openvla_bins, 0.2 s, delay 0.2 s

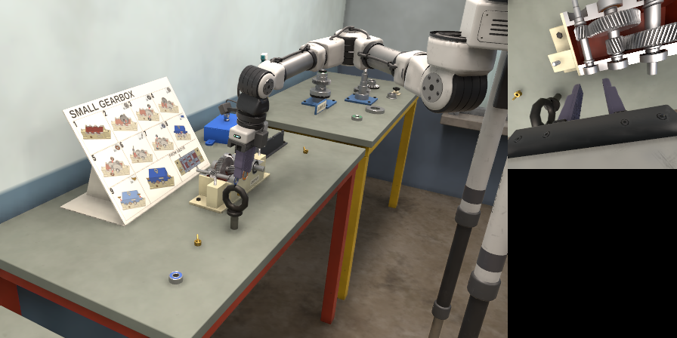R -27 2 1183, -15 89 44, 47 -33 82, 34. Base. Camera 569, 5 -92 -40

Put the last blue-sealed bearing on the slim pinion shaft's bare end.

97 133 104 127 129 126 95 128 128 128
